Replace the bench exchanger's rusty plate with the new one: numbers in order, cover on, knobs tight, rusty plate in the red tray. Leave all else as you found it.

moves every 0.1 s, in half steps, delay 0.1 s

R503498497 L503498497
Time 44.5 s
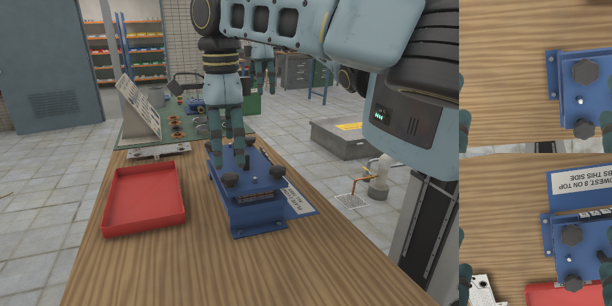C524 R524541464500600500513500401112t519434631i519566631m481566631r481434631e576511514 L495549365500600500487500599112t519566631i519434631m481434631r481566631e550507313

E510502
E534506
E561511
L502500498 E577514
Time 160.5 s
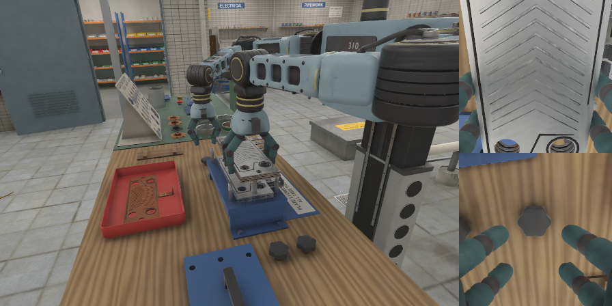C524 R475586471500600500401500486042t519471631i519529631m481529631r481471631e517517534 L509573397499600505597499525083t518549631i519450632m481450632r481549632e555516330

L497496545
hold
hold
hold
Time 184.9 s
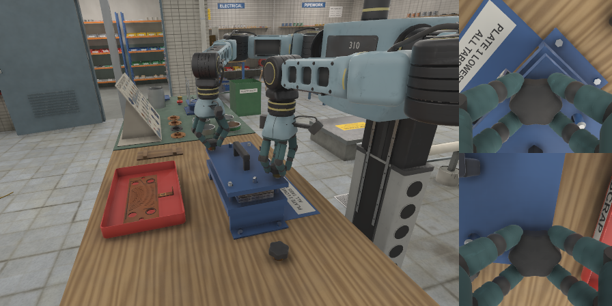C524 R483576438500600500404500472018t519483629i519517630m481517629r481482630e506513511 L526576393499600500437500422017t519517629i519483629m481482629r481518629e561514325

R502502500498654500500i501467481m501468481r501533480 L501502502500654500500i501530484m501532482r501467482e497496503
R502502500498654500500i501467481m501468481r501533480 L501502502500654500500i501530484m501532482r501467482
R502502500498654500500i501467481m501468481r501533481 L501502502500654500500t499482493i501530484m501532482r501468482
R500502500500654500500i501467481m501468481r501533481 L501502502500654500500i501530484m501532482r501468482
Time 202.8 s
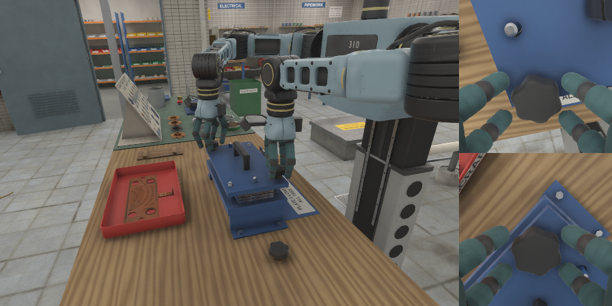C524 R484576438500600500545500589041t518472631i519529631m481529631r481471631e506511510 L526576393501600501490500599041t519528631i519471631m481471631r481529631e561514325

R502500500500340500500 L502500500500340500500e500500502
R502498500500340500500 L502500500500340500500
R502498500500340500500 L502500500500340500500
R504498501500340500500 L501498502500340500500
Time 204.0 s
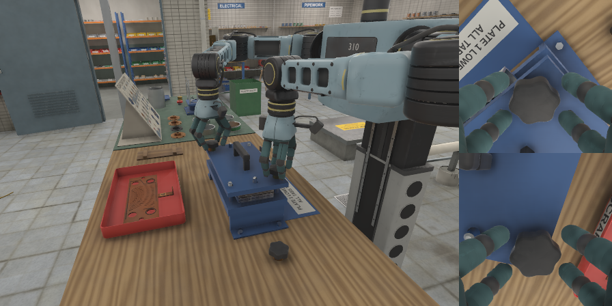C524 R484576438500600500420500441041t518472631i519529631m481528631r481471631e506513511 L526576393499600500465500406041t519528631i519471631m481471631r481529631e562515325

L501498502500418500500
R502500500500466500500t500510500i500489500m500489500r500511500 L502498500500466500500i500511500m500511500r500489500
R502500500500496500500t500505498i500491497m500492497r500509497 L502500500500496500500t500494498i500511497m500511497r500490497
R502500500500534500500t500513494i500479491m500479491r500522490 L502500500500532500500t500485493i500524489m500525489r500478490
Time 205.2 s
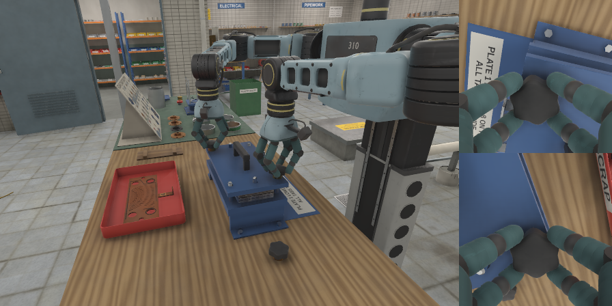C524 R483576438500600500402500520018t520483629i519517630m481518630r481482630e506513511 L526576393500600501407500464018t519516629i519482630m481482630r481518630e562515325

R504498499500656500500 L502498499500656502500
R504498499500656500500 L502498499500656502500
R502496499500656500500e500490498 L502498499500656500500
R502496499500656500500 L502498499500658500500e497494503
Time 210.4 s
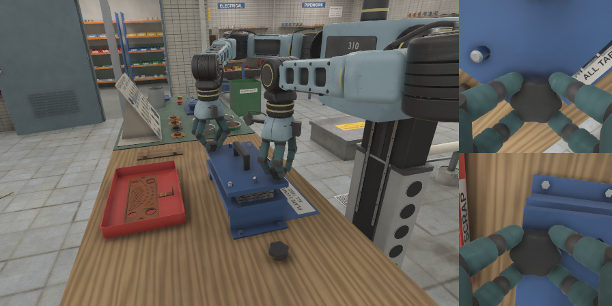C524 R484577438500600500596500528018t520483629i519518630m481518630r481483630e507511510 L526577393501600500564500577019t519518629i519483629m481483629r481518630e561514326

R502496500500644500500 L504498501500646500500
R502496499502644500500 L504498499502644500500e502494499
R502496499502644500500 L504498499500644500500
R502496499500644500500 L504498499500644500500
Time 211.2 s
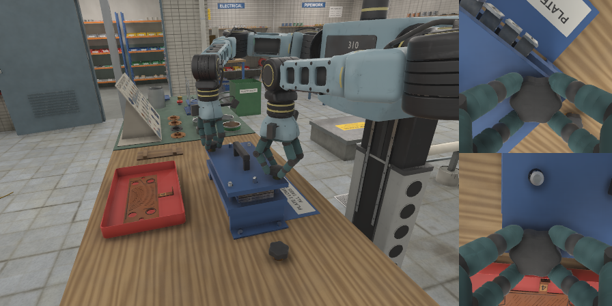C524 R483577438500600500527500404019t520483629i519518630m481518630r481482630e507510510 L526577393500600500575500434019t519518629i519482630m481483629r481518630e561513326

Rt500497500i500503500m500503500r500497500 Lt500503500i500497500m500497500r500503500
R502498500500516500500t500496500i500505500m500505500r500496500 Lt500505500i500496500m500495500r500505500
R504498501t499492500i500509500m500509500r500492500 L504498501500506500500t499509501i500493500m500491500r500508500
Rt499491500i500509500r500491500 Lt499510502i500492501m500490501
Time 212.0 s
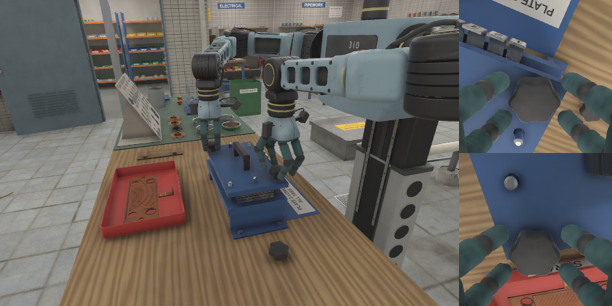C524 R484576438500600500504500400041t519471631i519529631m481529631r481471631e507510510 L526576393500600500558500419042t518529631i519471631m481471631r481528631e561513325

R506456508500478500500t500499500i500501500m500501500 L501454494500470500500i500499500
R513458522500442500500 L500458484500434500500e512480495
R521472540500408500500e513486538 L497472470500398500500e520486486
R527484556500384500500 L496486458500376500500e529488484
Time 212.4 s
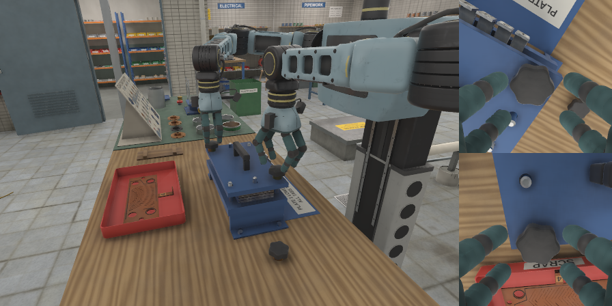C524 R485571439500600500522500402043t519470631i519530631m481530631r481470631e507508512 L526570391500600500574500433044t519530631i519470631m481470631r481530631e562511325

R531492565500374500500 L496494451500368500500
R534496568502368500500 L495498447500364500500
R536498571502368500500 L495498447500362500500
R536498571502366500500 L493498445500362500500
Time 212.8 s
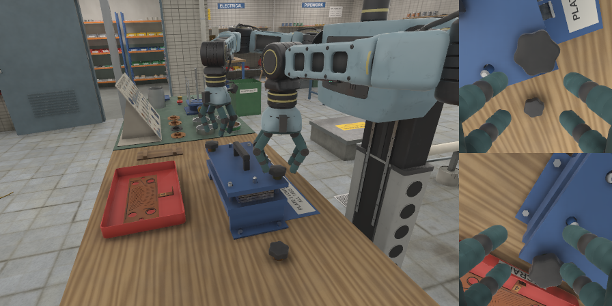C524 R489569450500600500579500439043t519470631i519530631m481530631r481470631e511507522 L525569383500600500600500500044t519530631i519470631m481470631r481530631e568510321

R536500571500366500500 L493498445498362500500
R536500571500366500500e539504565 L493500445498362500500e535500484
R536500571502366499500 L495500447498362500500e530498487
R536500571502368499500 L495500445500362500500e534500486
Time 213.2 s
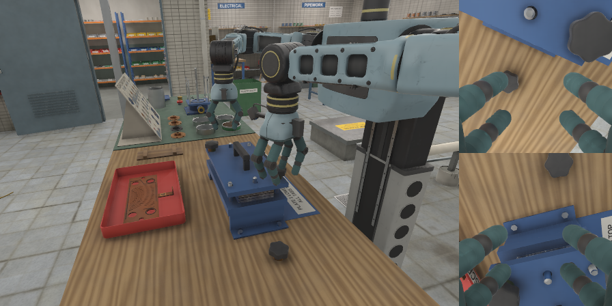C524 R495569461499600499600501509044t519470631i519530631m481530631r481470631e516509533 L523569374501600500572499570044t519530631i519470631m481470631r481530631e574511318

R536500571502366500500 L495500445500362500500e534500486
R536500571500366500500 L495498445500362500500
R534524562500382500500 L495498445498362500500
R527566548502408500500 L495500445498362500500
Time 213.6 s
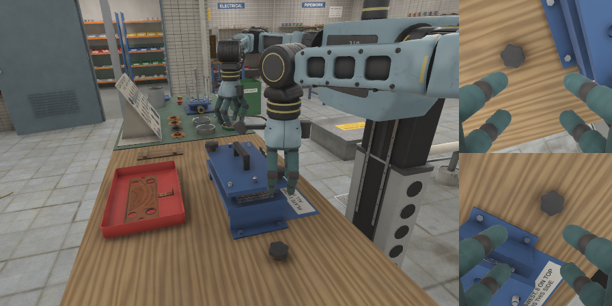C524 R500569472499600499567501574044t519470631i519530631m481530631r481470631e525509544 L522569366501600501503499600044t519530631i519470631m481470631r481530631e580511316

R517592531502440499500 L494524451498376500500
R508594516 L495564462498402500500
R504570507500486500500 L496592474498434500500
R503540503 L501594486
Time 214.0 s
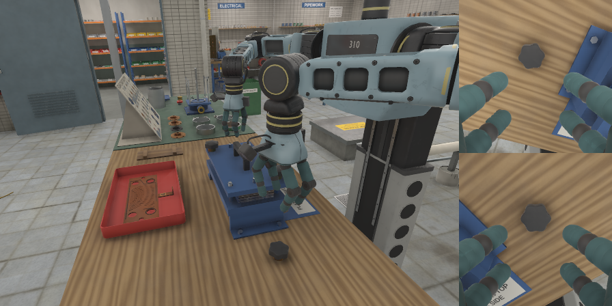C524 R503583477500600500539500592044t519470631i519530631m481530631r481470631e529514548 L521575358501600501441500581044t519530631i519470631m481470631r481530631e584513315

L503572495500486502500
R504504501
hold
hold
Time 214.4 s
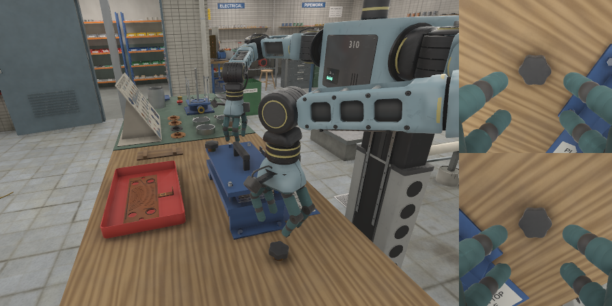C524 R503586478500600500538500593044t519470631i519530631m481530631r481470631e529516548 L521586357501600501433500574044t519530631i519470631m481470631r481530631e583516315

L502502500
hold
R502502500e498510500 L502502500e500512500
R502518500 L502518500e498518501
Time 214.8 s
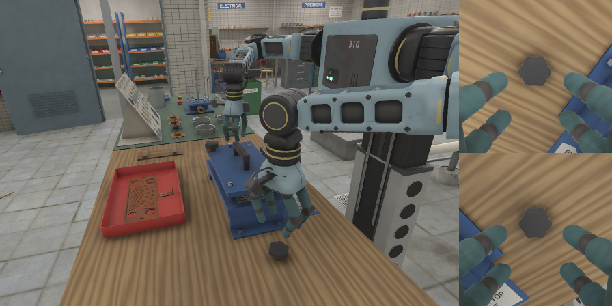C524 R503586477500600500538500593044t519470631i519530631m481530631r481470631e529516548 L521586357500600501433500575044t519530631i519470631m481470631r481530631e583517315

R500538500 L502538500e493520502
R500566500 L501568502e486520505
R500588500 L500590502498500501500
R500588500 L501588502
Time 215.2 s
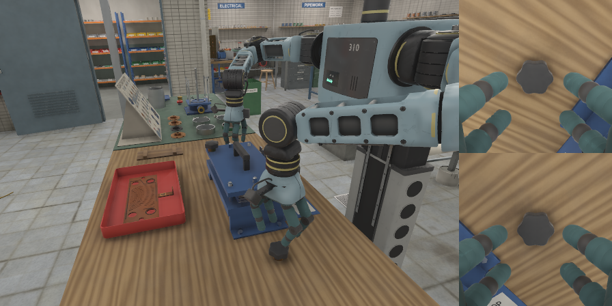C524 R503593477500600500538500592044t519470631i519530631m481530631r481470631e528518547 L521594357500600501433500575044t519530631i519470631m481470631r481530631e583520315

R502572500 L502572500
R504544501 L504544501
L504522501
hold
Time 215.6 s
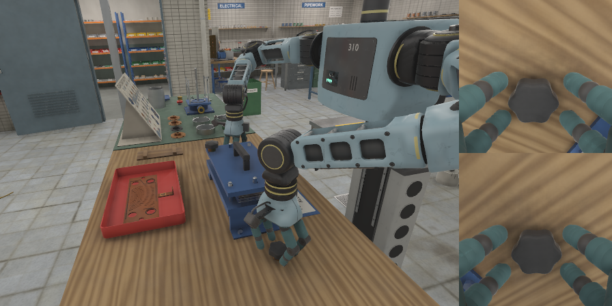C524 R503604477500600500538500593044t519470631i519530631m481530631r481470631e526522545 L521605357500600500433500575044t519530631i519470631m481470631r481530631e580523316

Rt500506500i500494500m500494500r500506500 Lt500494500i500506500m500505500r500494500
Rt500512500i500488500m500488500r500512500 Lt500488500i500512500m500511500r500488500
Rt500512500i500488500m500488500 Lt500488500i500512500m500511500
Rt500502500i500498500m500498500r500502500 Lt500498500i500502500m500502500r500498500
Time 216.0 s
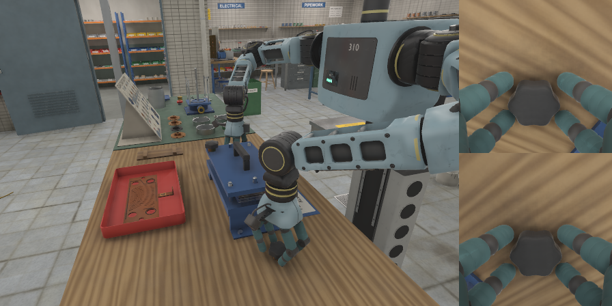C524 R503605477500600500538500593029t519478631i519523631m481523631r481477631e526522545 L521605357500600500433500575030t519523631i519477631m481476631r481523631e580524316

Rt500506498i500489496m500490497r500510497 Lt500496498i500508497m500508497r500492497
Rt500515493i500476489m500476489r500524490 Lt500488494i500520491m500520491r500480491
Rt500524489i500464480m500464480r500536481 Lt500484493i500526488m500526489r500474488
Rt500523489i500466480m500465480r500535480 Li500523489m500523490
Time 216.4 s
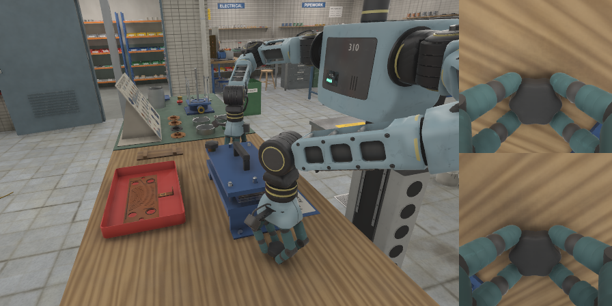C524 R503605477500600500538500592019t519482630i519518630m481518630r481481630e526522545 L521605357500600500433500575020t519518629i519482630m481481629r481519630e580524316

R502498500 L502496500
R502488500t499521490i500467481m500467481 L502486500i500523489m500523490r500476489
R502476500 L502474500t500486494i500524489r500475488
R502466500 L502466500m500524489r500474488
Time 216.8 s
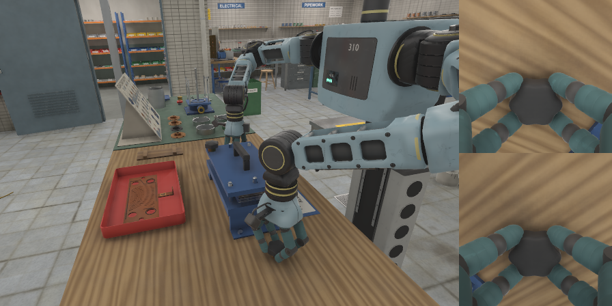C524 R503604477500600500538500592017t520483629i519517630m481517630r481482630e526522545 L521604357500600500433500575019t519518629i519482629m481482629r481519629e580524316

R502464500 L502464500t499485494i500525488m500525488
R502472500 L502472500i500526487r500473487
Lt499485494m500526487r500472486
Lt499483493i500528485m500528486r500471485
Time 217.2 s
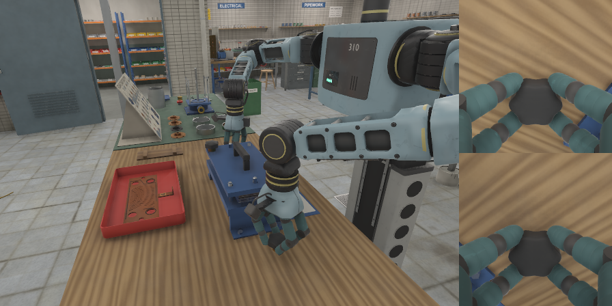C524 R503599477500600500538500593017t520483629i519517630m481517630r481482630e527521546 L521599357500600500433500575019t519517629i519483629m481482629r481518629e581522315

Lt500481492i500531483m500531483r500467482
hold
hold
R502486500502484500500 L502484500500484500500t499482492m500531483r500468482
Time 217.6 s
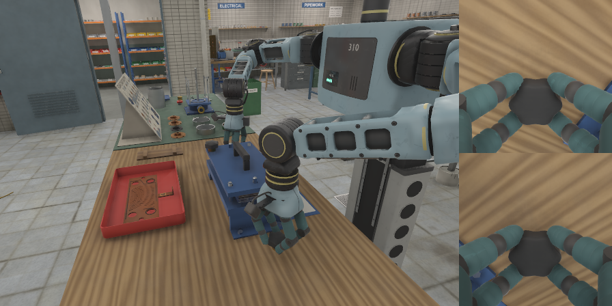C524 R503599477500600500538500593017t520483629i519517630m481517630r481482630e527520546 L521599357500600500433500575018t520517629i519483629m481482629r481518629e581522315

R502470500502462500500 L502466500500464500500
R502448500500428500500 L502438500500432500500
R502428500500400500500 L502416500500406500500
R502414500500380500500 L502398500500386500500
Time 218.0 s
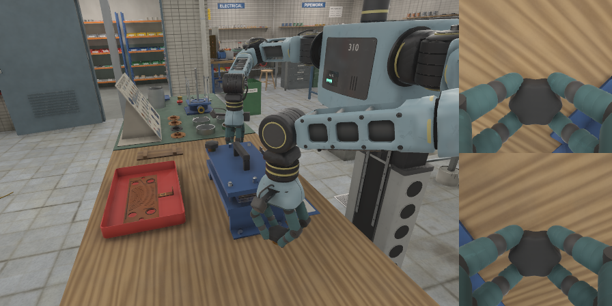C524 R503594477500600500514500599017t520483629i519517630m481517630r481482630e528519547 L521593357500600500418500557018t519517629i519483629m481482629r481518629e582521315

R502406500500370500500e505486505 L501390502500376500500e505468497
R502404500500366500500 L499392506500370498500e496466501
R502406499500364500500e504468501 L492400515500368498500e484468506
R504414491500362500500e495466495 L481416526500368498500e468472511
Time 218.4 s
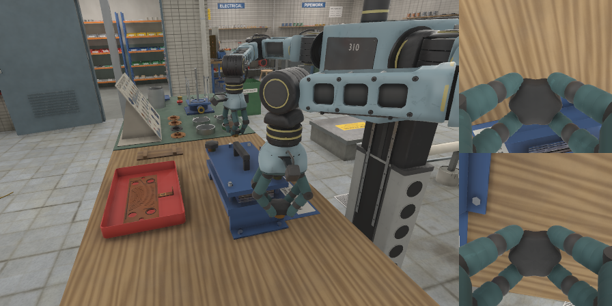C524 R503579477500600500446500584017t520483629i519517630m481517630r481482630e530516548 L520576357500600500400500492018t519517629i519483629m481482629r481518629e584516314

R509424482500362500500e487468484 L469434540500368500500
R513440466502362500500 L455454555500366500500
R516454452502362499500 L444472566500366500500
R522472437500362498500 L437486579500366500500
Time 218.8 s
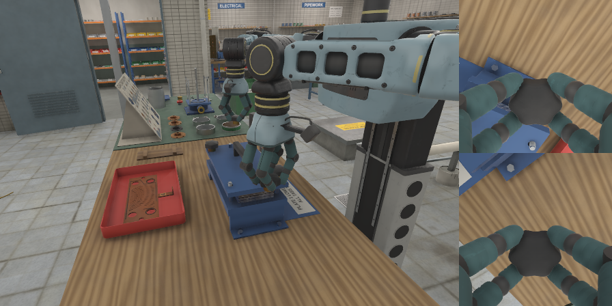C524 R504567474499600500403499523017t520483629i519517630m481517630r481482630e529511547 L515566364500600500432500427018t519517629i519483629m481482629r481518629e577512317

R525484424500362498500 L432492584500368500500e408484553
R530494415500362500500 L431496586500370500500
R531496411498364500500e445484424 L434498582500376502500
R531498411498366500500 L446500569500396502500
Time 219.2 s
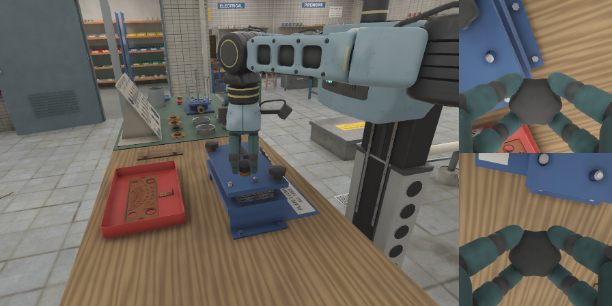C524 R507564462500600501414500448017t520483629i519517630m481517630r481482630e520509538 L504564377501600500498500400018t519517629i519483629m481482629r481518629e562510325

R530498413498372500500 L460500552501422502500
R527498426498392500500t499520491i501467481m501467481r501534480 L478500532501452502500
R520498443498416500500
R515498467500448500500
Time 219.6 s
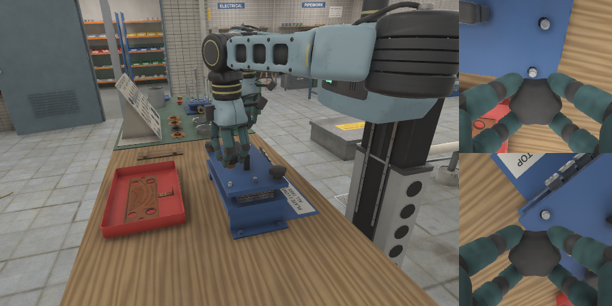C524 R511564448500600500466500406017t520483629i519517630m481517630r481482630e513507526 L497564385501600500539500408018t519517629i519483629m481482629r481518629e553509333

hold
hold
R502500500498498500500 Li501531482m501531482r501468481
hold
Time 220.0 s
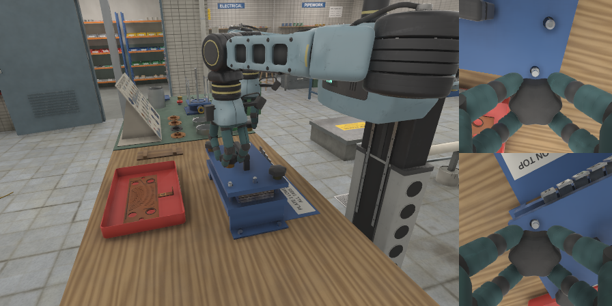C524 R512564445500600500482500402017t520483629i519517630m481517630r481482630e511507521 L497564385500600500541500409018t519517629i519483629m481482629r481518629e553509333

Ri501467481m501467481r501534479
L502498500
R502508500 L502508500
R502524500i501467481m501467481r501534480 L502524500
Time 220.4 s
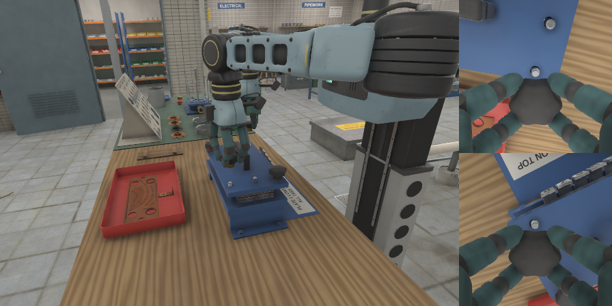C524 R512564445500600500482500402017t520483629i519517630m481517630r481482630e511508522 L497564385500600500541500409018t519517629i519483629m481482629r481518629e553509333

R502540500 L502540500i501531482m501531482r501468481
R502552499 L502550500i501531482m501531482r501468481
R502552499500500502500i501467481m501467481r501534480 L502550500500500502500i501531482m501531482r501468481
R502544500i501467481m501467481r501534480 L502544500i501531482m501531482r501468481
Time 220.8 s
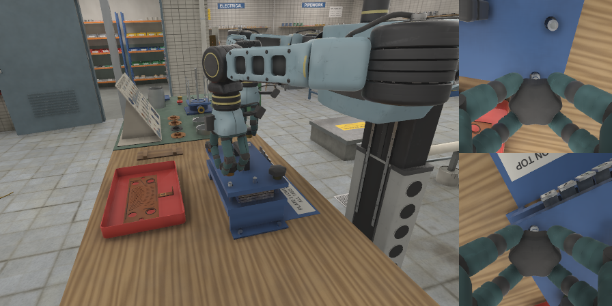C524 R512571445500600500482500402017t520483629i519517630m481517630r481482630e510510522 L497571385500600500541500409018t519517629i519483629m481482629r481518629e553511333

R502530500500510502500i501467481m501467481r501534479 L504532501500510502500i501531482m501531482r501468481
R504516501500528500500i501467481m501467481r501534479e499500496 L504518501500528500500i501531482m501531482r501468481
R502506500500562500500t498520491i501467481m501467481r501534479 L504506501500560500500i501531482m501531482r501468481
R500504500500598500500i501467481m501469482r501534480 L502500500500598500500i501532482m501531483r501468481
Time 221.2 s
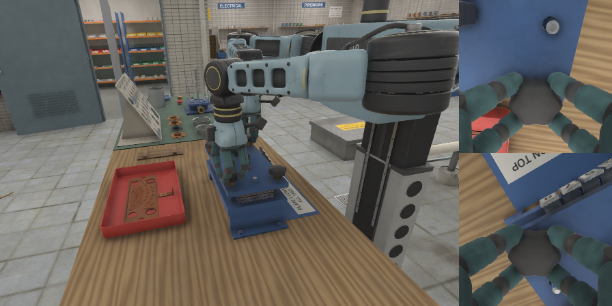C524 R513575445500600500473500404018t520483629i519517630m481516629r481482629e510512521 L497576385500600500533500406018t519517629i519483629m481483629r481517629e552514333

R500504500500628500500i501467481m501469482r501534480 L502500500500628500500i501532482m501531483r501468481
R500504500500644500500i501467481m501469482r501534480 L502502500500644500500i501532482m501530483r501468481e500498500
R500504500500652500500i502467481m502468482r501534480 L502502500500652500500i501531482m501530483r501468481
R502504500500654498500i502467481m502468482r501534480 L502500500500654500500i501531482m501530483r501468481
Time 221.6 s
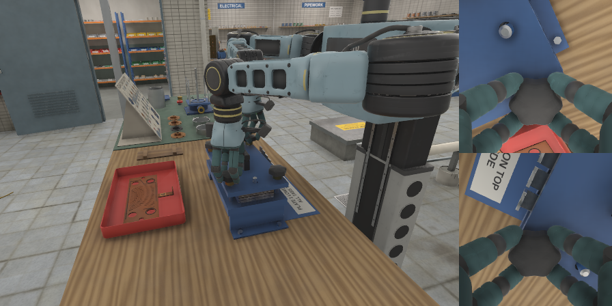C524 R512576445499600500419500442018t519483629i519517630m481516629r481482629e510512521 L497576385500600500466500406018t519517629i519483629m481483629r481517629e553515333

R502504500499656498500i502467481m502469482r502534480 L500500500500654500500i502532482m502530483r502468481
R502504499498656500500i502467481m502468482r502534480e500498500 L500500500500654500500i502532482m502530483r502468481
R502502499500654500500i502467481m502468482r502534480 L502500500500654500500i502531482m502530483r502468481
R502502499500654500500i502467481m502468482r502534480 L502502500500654502500i502531482m502530483r502468481
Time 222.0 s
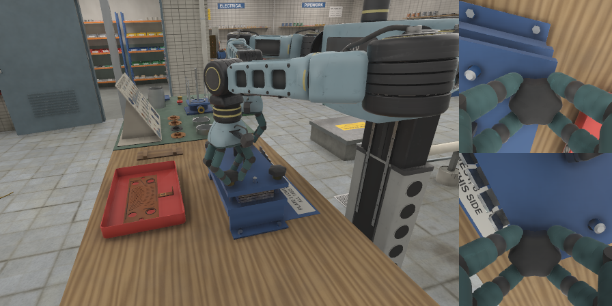C524 R512576445500600500403500524018t519483629i519517630m481517629r481482629e510512521 L497576385500600501407500464018t519517629i519483629m481483629r481517629e553515333

R502504499498654500500i502467481m502468482r502534480 L502502500500654502500i502531482m502530483r502468481
R502504499498656500500i502467481m502468482r502534480 L502500500500654502500i502531482m502530483r502468481
R500504498498656500500i502467481m502468482r502534480e500502498 L500500500500654500500i502531482m502530483r502468481
R500504498500656500500i502467481m502468482r502534480 L500500500500654500500i502531482m502530483r502468481e497498503
